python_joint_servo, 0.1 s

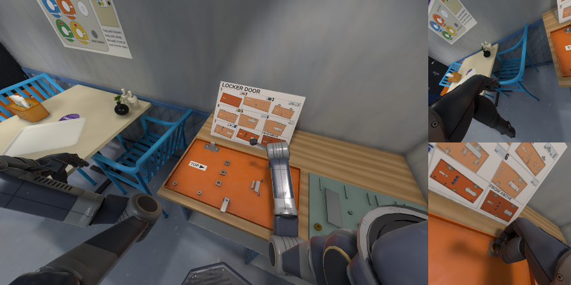R joints 15 17 0 88 -20 -72 33, 516 -375 32, 3 -1 -100, 68 -73 3, 0, tips 9 36 124, 17 56 126, 6 43 74, -10 40 66, -22 39 59. L joints -12 50 55 113 -17 -114 -53, 448 353 221, 0 0 -100, -100 0 0, 96, tips 15 12 123, 21 -106 124, 4 -106 125, -13 -107 122, -28 -104 102. Torso joints 606. Base. Camera 109 -12 668, 67 -13 -73, -19 -98 0
right.servo_j([0.267, 0.305, -0.005, 1.540, -0.341, -1.265, 0.570])
right.gripper.move(0.000)
right.move_thumb(0.009, 0.036, 0.124)
right.move_index(0.017, 0.056, 0.126)
right.move_middle(0.006, 0.043, 0.074)
right.move_ring(-0.010, 0.040, 0.066)
right.move_little(-0.022, 0.039, 0.059)
left.servo_j([-0.206, 0.871, 0.962, 1.971, -0.291, -1.988, -0.929])
left.gripper.move(0.096)
left.move_thumb(0.015, 0.012, 0.123)
left.move_index(0.021, -0.106, 0.124)
left.move_middle(0.004, -0.106, 0.125)
left.move_ring(-0.013, -0.107, 0.122)
left.move_little(-0.028, -0.104, 0.102)
torso.move(0.606)
base.move(0.000, 0.000, 0.000)

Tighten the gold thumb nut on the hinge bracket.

right.servo_j([0.266, 0.289, -0.004, 1.509, -0.348, -1.252, 0.590])
right.gripper.move(0.002)
right.move_thumb(0.024, 0.035, 0.125)
right.move_index(0.015, 0.061, 0.126)
right.move_ring(-0.010, 0.040, 0.067)
left.servo_j([-0.208, 0.874, 0.958, 1.970, -0.296, -1.988, -0.925])
torso.move(0.605)
